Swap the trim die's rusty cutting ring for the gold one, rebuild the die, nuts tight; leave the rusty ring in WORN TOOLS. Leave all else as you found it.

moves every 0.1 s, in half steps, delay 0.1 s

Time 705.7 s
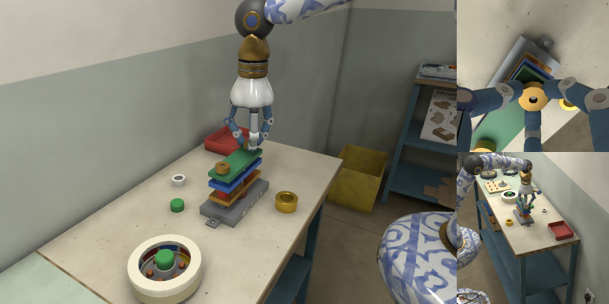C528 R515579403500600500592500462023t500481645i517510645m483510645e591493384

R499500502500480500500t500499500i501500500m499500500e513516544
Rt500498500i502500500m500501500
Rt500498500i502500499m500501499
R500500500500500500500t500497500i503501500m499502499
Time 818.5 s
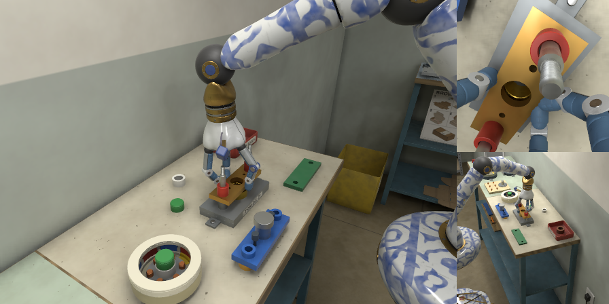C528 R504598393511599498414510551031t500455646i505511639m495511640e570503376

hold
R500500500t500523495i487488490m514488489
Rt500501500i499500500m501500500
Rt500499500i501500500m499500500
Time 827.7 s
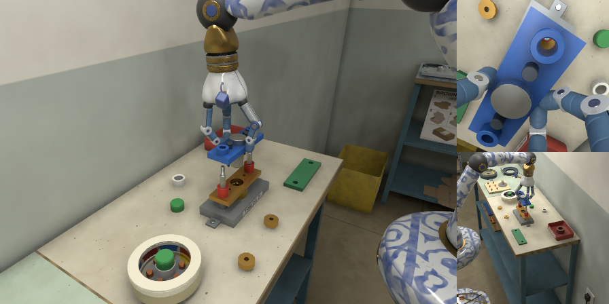C528 R504574393509599494415510552031t500454646i505510640m494510641e576498375

R499526496
R501530498501498496500i487473483m515474482
R502528501
R500526500
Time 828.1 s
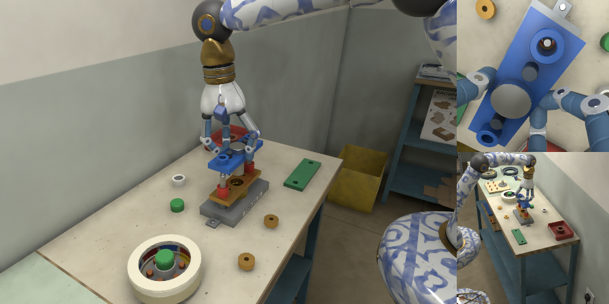C528 R504580393512599496415513551031t500454646i505510640m494510641e573500375

R500516500
hold
Ri488473483m514473482
hold
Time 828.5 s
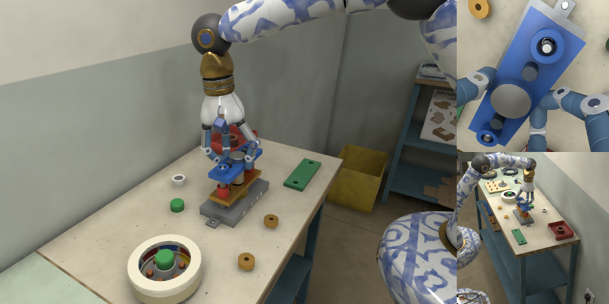C528 R504585393513599496415513551031t500454646i505510640m494510641e572501375

hold
R500500500
R500504500
R500510500i489472484m513473483
R500514500
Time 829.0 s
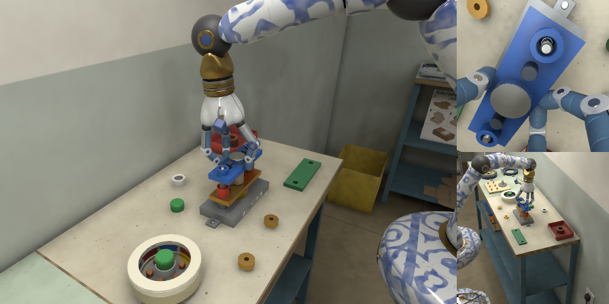C528 R503585393512599496415513551030t500453646i505510640m494510641e572501375

R500518500
R500516500
R500508500
hold
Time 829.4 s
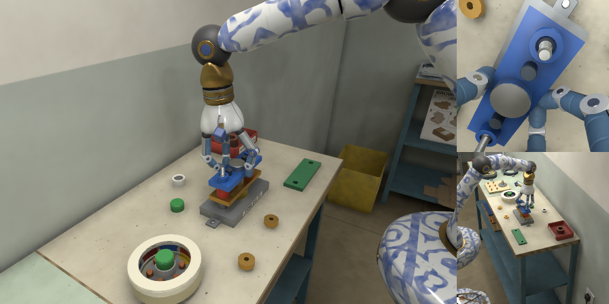C528 R503590393512599496415513551030t500453646i505509641m493509641e571502376

hold
R502500501t500529492i492484491m510484490
R502500501500498500500t500505500i499497499m502497499
Rt500499500i501500500m499500500
R501500498498500499500t500499500i501500500m499500500
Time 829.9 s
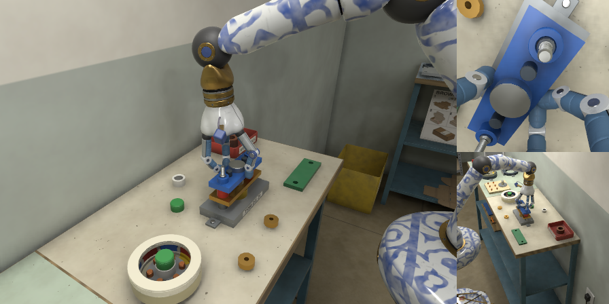C528 R503590393512599496414512550032t500452646i505510641m493510641e571502376

Rt500499500i502500500m498500500
Rt500499500i502500500m498500500
Rt500494500i514505503m487505503
Rt500487500i530513505m470513504
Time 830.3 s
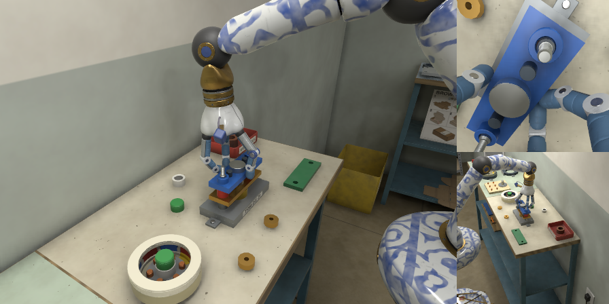C528 R503590393512599495414513550036t500449647i507511641m491511642e571503376

Rt500484500i543518503m461517503
Rt500491500i529512502m473512502
Rt500498500i514505501m487506501
R500498500t500503500i502501500
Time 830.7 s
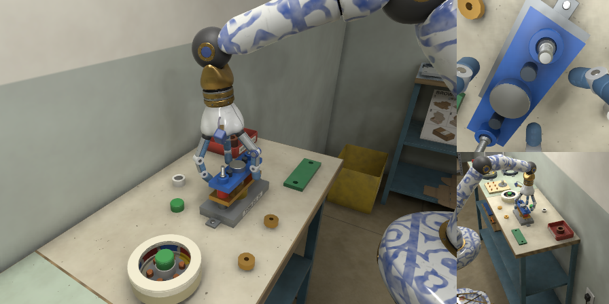C528 R503590393512599495414513550096t500434647i544526646m457526646e571503376

R503484499499492502500t500504500
R505464497499482502500t500504500
R507442498499470504500t500504500
R504428501496460505500t500505500
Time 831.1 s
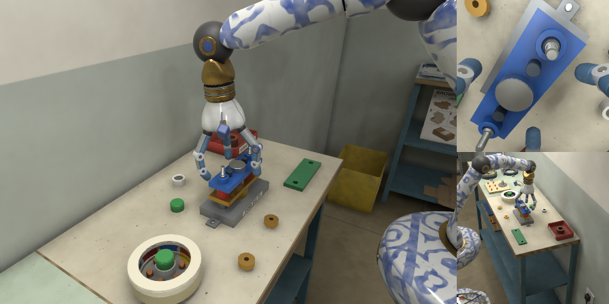C528 R504586393512599496411512545098t500438647i546527646m453527647e572501375

R515438507497458503500t500505500
R529460513497460503500t500499500i504502500m496502500
R553480525497458503500t500493500i509505500m492504500
R576494537497452503500t500494500i508504500
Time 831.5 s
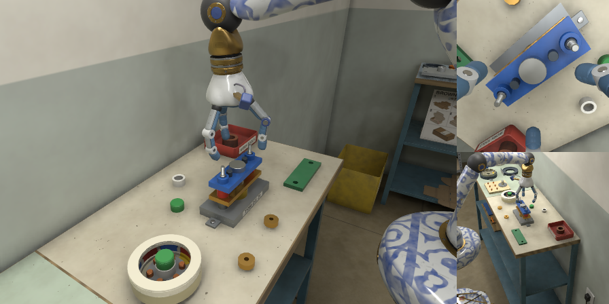C528 R507574394509600497402509516095t500442647i547528646m453528647e579496375

R591500545499446504500
R596500547499442504500
R600500548499440504500
R600502548499440504500
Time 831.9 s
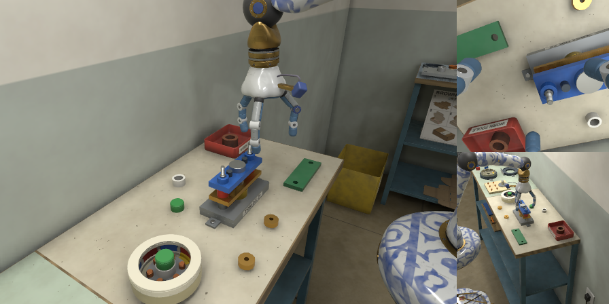C528 R525574403506600498403505477110t500436647i555531646m446531647e594489375

R598512548499440504500
R592524548499438502500
R578540546501440503500
R557552537501448503500
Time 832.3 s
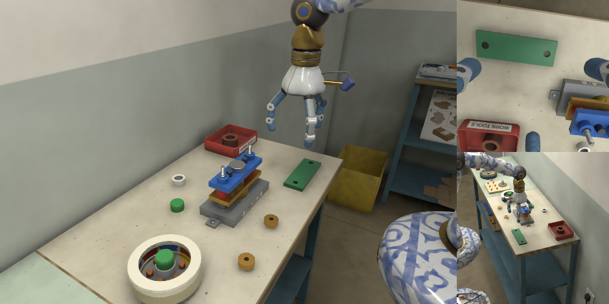C528 R546576414502600499423501436110t500436647i555531646m446531647e607484371

R540548527502462501500
R526534519502474501500
R512518508500486500500
hold
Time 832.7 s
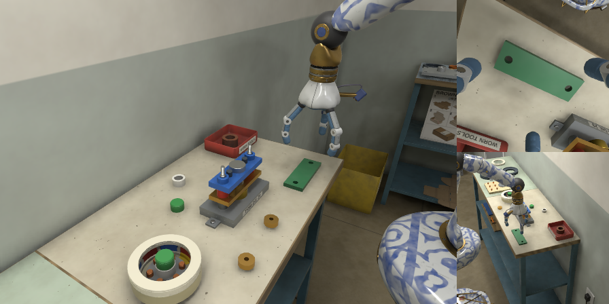C528 R555586421500600500446500416110t500436647i555531646m446531647e609484373

hold
hold
R497514501
R494534505
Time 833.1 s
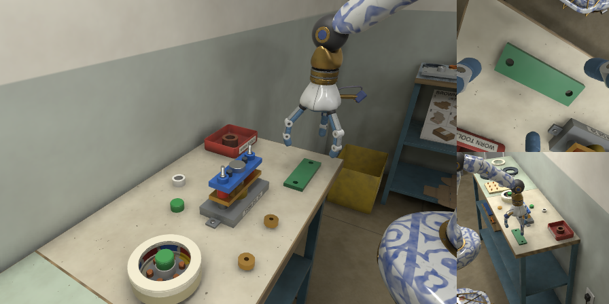C528 R556587421500600500447500415110t500436647i555531646m446531647e609484373

R492552506
R489564507
R492562504501500503500
R497552501e488514530
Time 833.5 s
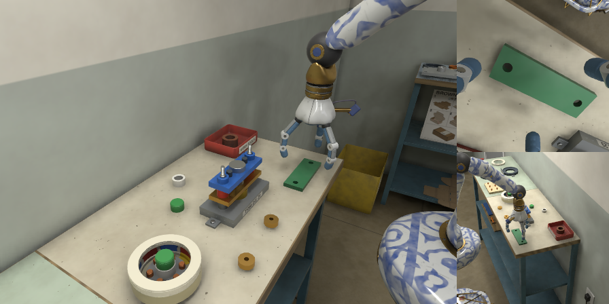C528 R554597422501600500447500415110t500436647i555531646m446531647e604487379

R500538500
R500528500
R501516498
hold
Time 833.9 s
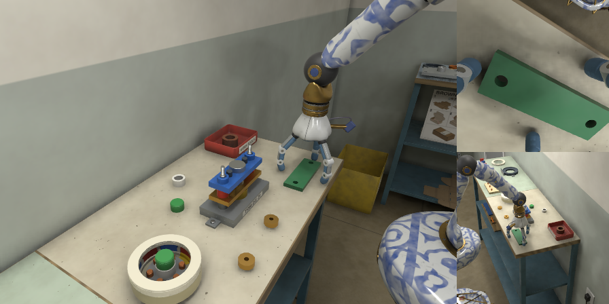C528 R554606422500600500447500415110t500436647i555532646m446531647e602489384

R500506500
Rm499501500
Rt500504500i496498501m502499500
Rt500510500i491495501m507496500
Rt500512500i488493501m511494500
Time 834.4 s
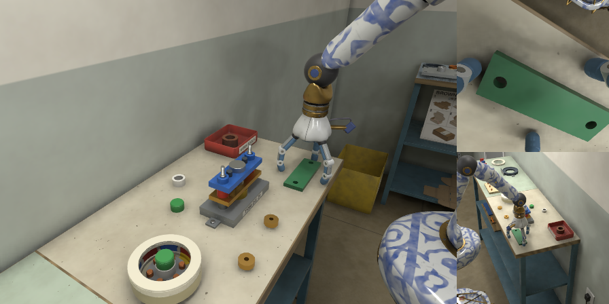C528 R554606422499600499447499415110t500437647i555531646m445531647e602489385

Rm511494500
Rt500494500i488494501m511494500
Rt500492500i488494501m511494501
Ri489494501m511494501
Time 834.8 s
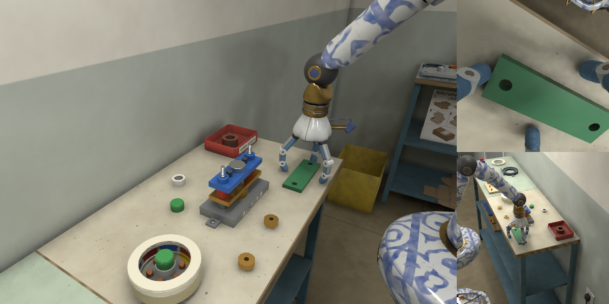C528 R554606422500600499447499415094t500445647i550528646m454526646e602489385

Ri489494500m511494500
Ri489494500m510494500
Ri489494500m511494500
Ri489494500m511494500
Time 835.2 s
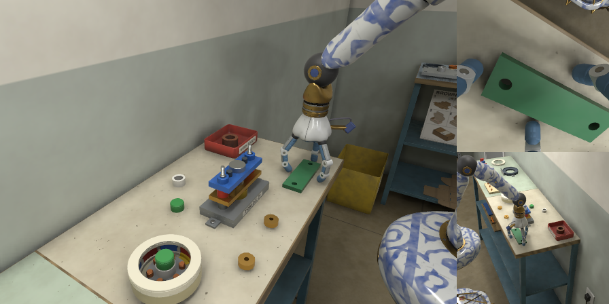C528 R554606422499600499447499415087t500438647i544525646m463521647e602489385

Ri489494500m511494500
Ri489494500m511494500
Ri490494501m500500499
Ri490494501m498501500
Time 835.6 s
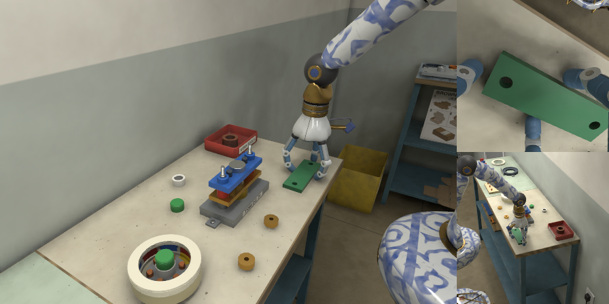C528 R553606422499600500447499415074t500438647i535520646m471517647e602489384

Rt500509500i496498499m506497498
Rt500517499i488492496m517491494
Rt500523498i479488492m525486490
Rt500519498i477487491m525486489
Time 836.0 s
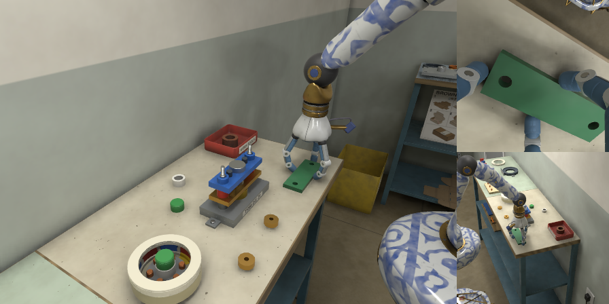C528 R554606422500600499447499415066t500446647i532519646m472515646e602489385

Rm524489490
Rt500515498
Ri478488492
Rm524491490
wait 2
R501490503
R501472503m525492490
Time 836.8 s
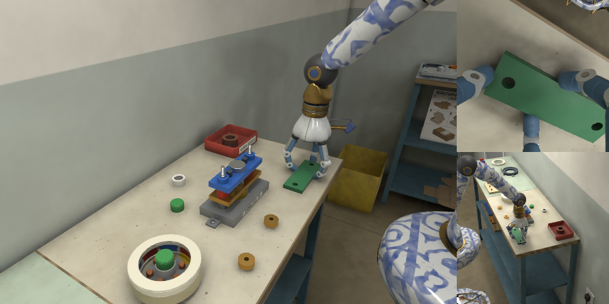C528 R554606422500600500447499415061t500450646i532518645m474513645e602489385

R500450500i475489491
R497432497
R490420493i474491491
R481414486
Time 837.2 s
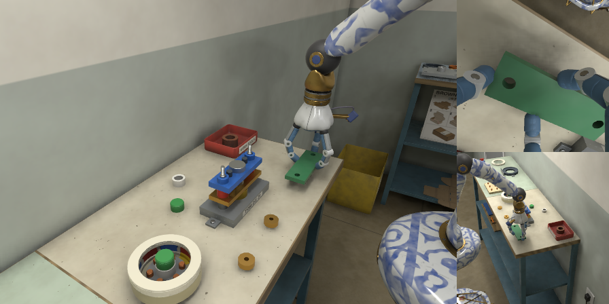C528 R554597422499600500447500415061t500451646i533516645m475514646e605487379

R470416476
R459422470t500513499i474491491m525492489
R448436467
R439454462
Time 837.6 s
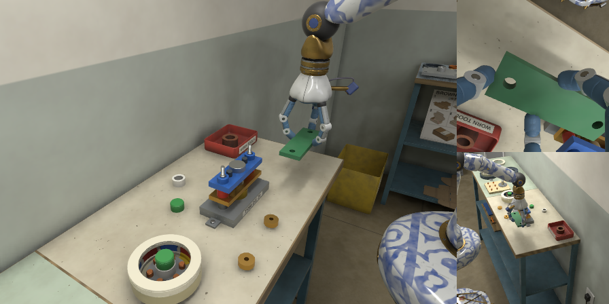C528 R547579417499600501447500415061t500451646i532517645m474514646e608484372

R423476457
R414492454i473491491m526491489
R409500455
R413502456
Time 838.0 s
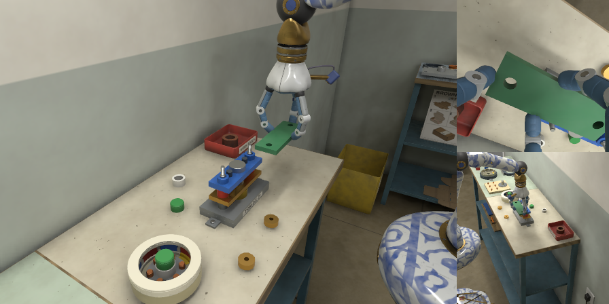C528 R532573408500600501447501415061t500452646i533518646m475515646e602486374

R424502461t500511498i472491490m527491488
R437502467
R455500475
R471500485t500510499i473492491m526492488
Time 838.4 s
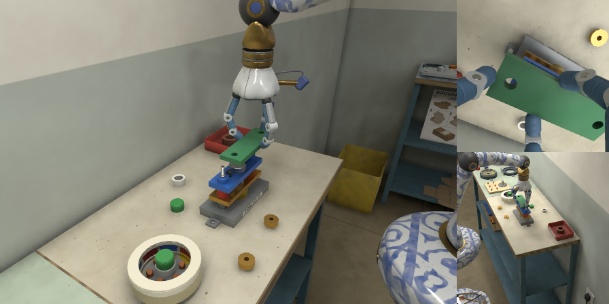C528 R515573399501600500447501415061t500452646i532518646m474515646e591491377

R486498491
hold
R500498500
hold
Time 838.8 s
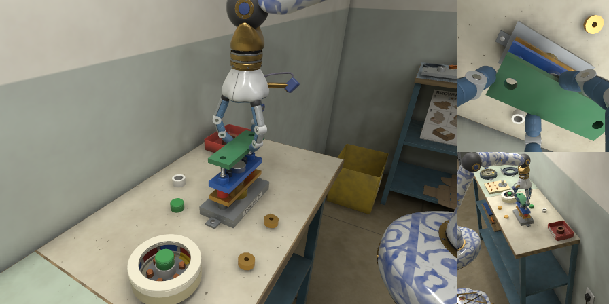C528 R511573397500600500447500415061t500452646i532519646m474515646e589492377

R500502500499498502500
R499510502499498504500
R501520504496498505500t501509499i472493490m527492488
R501528504
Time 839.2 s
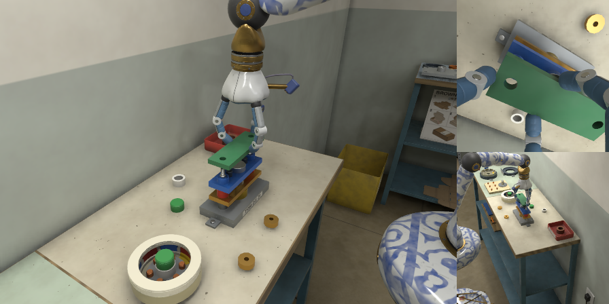C528 R511574397499600500448499415061t500452646i532519646m474515646e589492378

R501530503t501508499i473493491m527493488
R500528500
R500522500
R500512500i473494491
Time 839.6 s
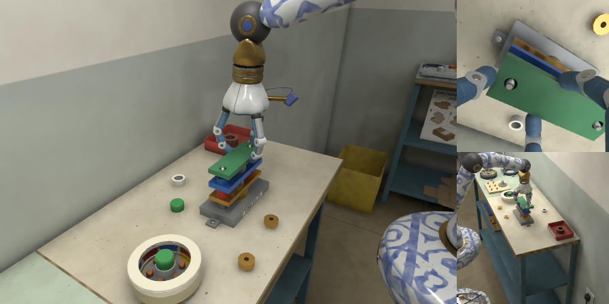C528 R511581398497600499449498414061t500452646i532519646m474515646e588493379

hold
hold
R500502500t500504500i486496497m514496495
Rt500499500i500499500m501500500
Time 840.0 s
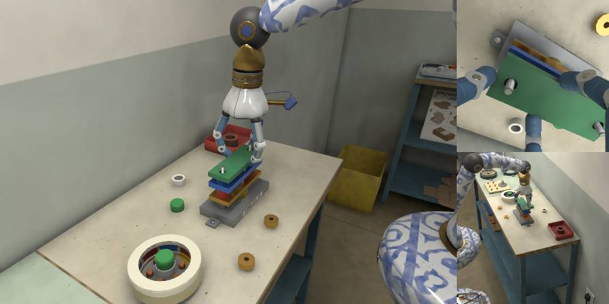C528 R511582398497600499448497414061t500452646i532519646m474515646e588493379

Ri501500500m499500500
Rt500498500i501501500m499501500
Rt500498500i501502500m499501500
Rt500497500i502502500m499502500
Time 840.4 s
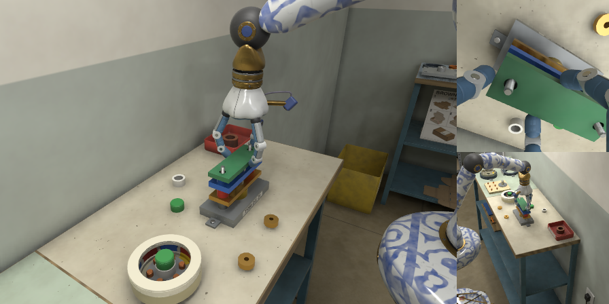C528 R511583398497600499448497414065t500450646i534519646m472516647e588493379

Rt500492500i510507500m489507500
Rt500488500i514508500m480512499
Rt500488500i515508500m479512500
Rt500493500
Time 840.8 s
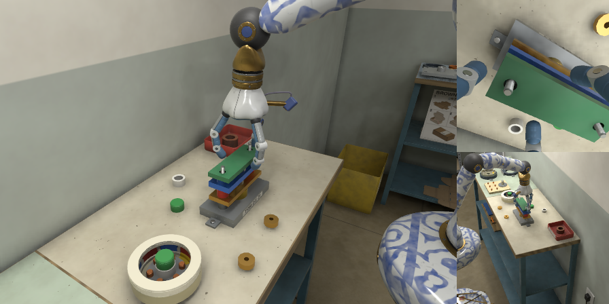C528 R511583398497600499448497414091t500440647i545526646m459525647e588493379

Rt500499500
R502498501t500503500
R502484501500504500500t500504500m499500500
R503468503500508500500t500504500
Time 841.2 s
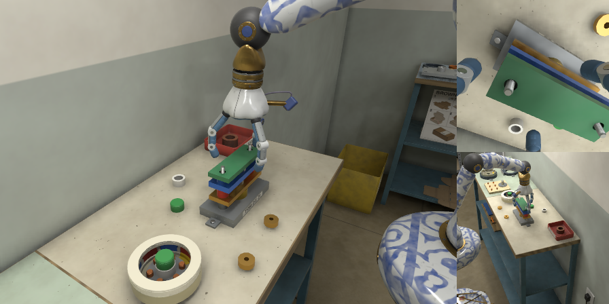C528 R511582398497600499448497415105t500437646i552530646m449530647e588493379

R504460499500512500500t500502500
R507462492501516498500t500503500i497499500m501499500
R515474471501518498500t500508500i492496500m506496500
R526492450501520498500t500511500i489494500m510494500
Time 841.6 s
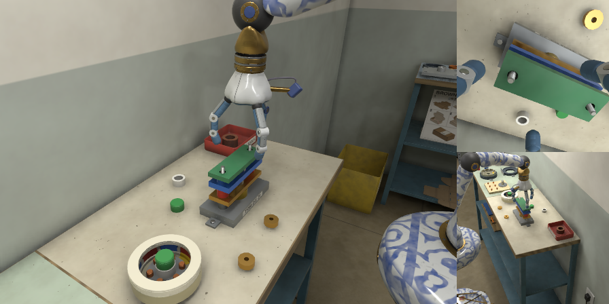C528 R512574396498600499440498420101t500441646i550529646m449530647e590491377

R539502430500522500500t500510500i489493500m510494500
R545508418498526499500t500506500i490494500m510494500
R545522418499530497500t500504500i490494500m510494500
R541538425499530497500t500507500i490494500m510494500
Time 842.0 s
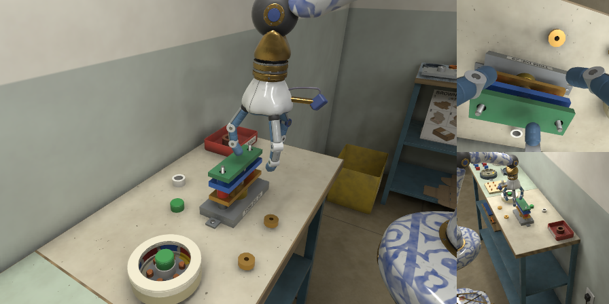C528 R521575381498600500426498433075t500452647i538522646m461522647e597486369

R533552443499528497500t500512500i490494500m511494500
R526562458499524497500t500512500i495497500m510495500
R515556473501518498500t500512500i496498500m505497500
R509540484500512500500t500505500i497498500m503498500
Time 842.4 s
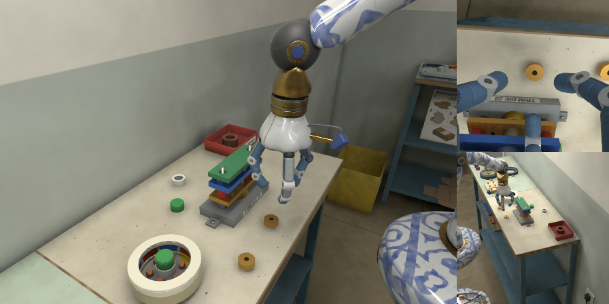C528 R528587370500600500414500449050t500465647i528516646m473516647e600485364

R504520493t500502500i499500500
Rt500504499i494496499m508496498
Rt500502500i499499500m501500500
Rt500505498i494496498m506496497
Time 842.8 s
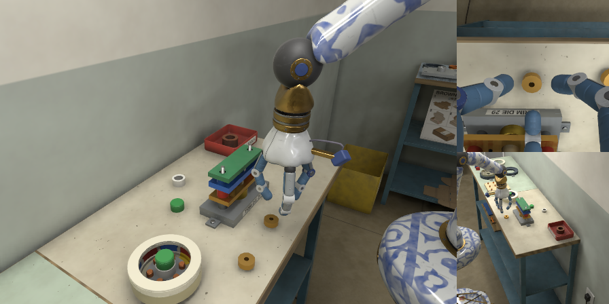C528 R529591368500600500412500452039t500471646i524514646m478513646e598485364

R500500500t500500501i501501501m497501501
R492508506500502500500t500499501
R484516512m496502501
R481530513
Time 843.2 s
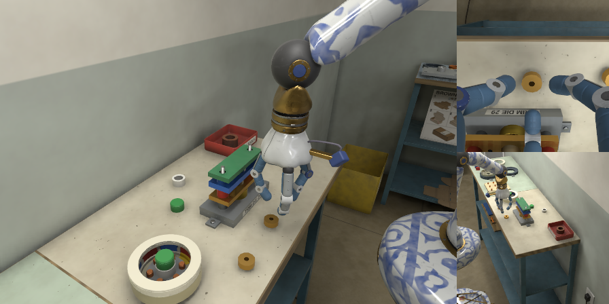C528 R528592369500600500412500453040t500471647i524514647m476513647e598486365

R487542508500502500500
R494546505
R497544501500500500500
R500534500
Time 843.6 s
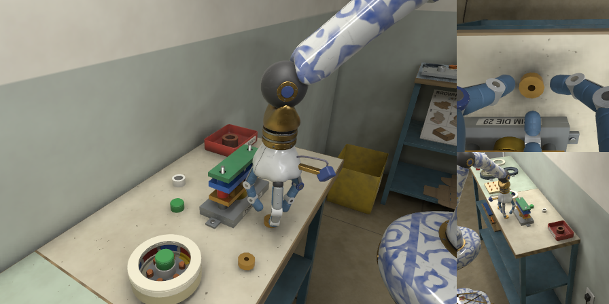C528 R525601371500600500412500453041t500471647i524514647m475514646e591489368

R500526500
R500516500
hold
hold
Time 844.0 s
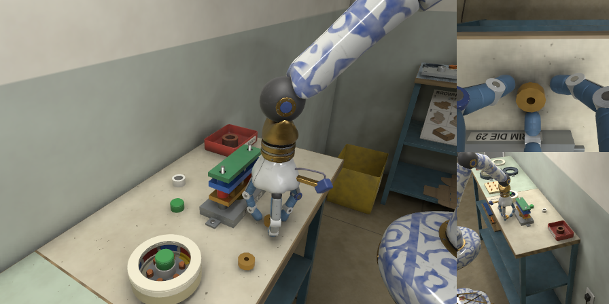C528 R525606370500600500412500453041t500471647i524514647m475514646e587490369

Rt500503500i498499500m502499500
Rt500506500i495497500m507497500
Rm504498500
Rt500506500i495497500m504498500
Rt500505500i496497500m504497500
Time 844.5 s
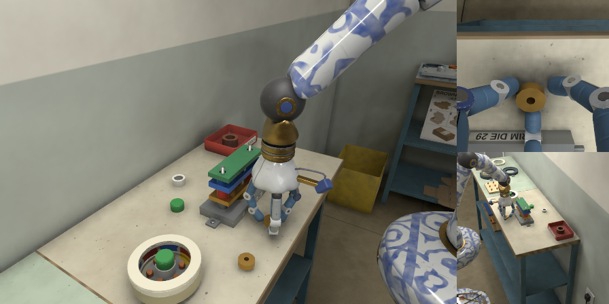C528 R525606370500600500412500453032t500476647i521512647m479512646e587490369

Rt500509496i489493495m511493495
Rt500521488i474485482m527484482
Rt500527483i468482475m532481475
Rt500520489i476487484m524485484
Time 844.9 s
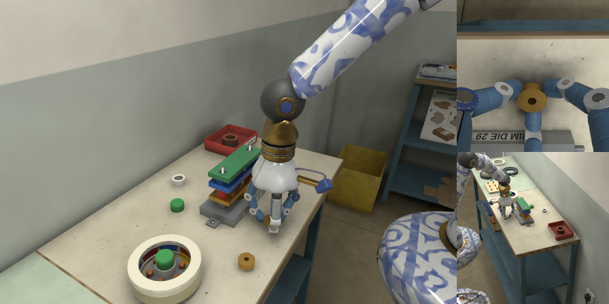C528 R525606370500600500412500453024t500480646i517509646m482511646e587490369

Rt500520489i475487483m525484483
Rt500521488i473486481m526482481
Rt500522488i472485481m527482481
hold
R500496500i472485480
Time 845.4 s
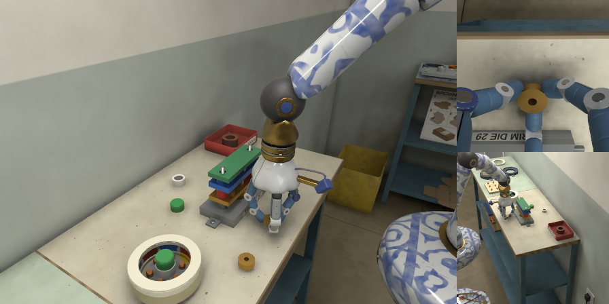C528 R525606370500600500412500453023t500481645i516509645m483511645e587490369

R500480500
R500458500
R502430501
R500406500t500524487i470485479m529481479
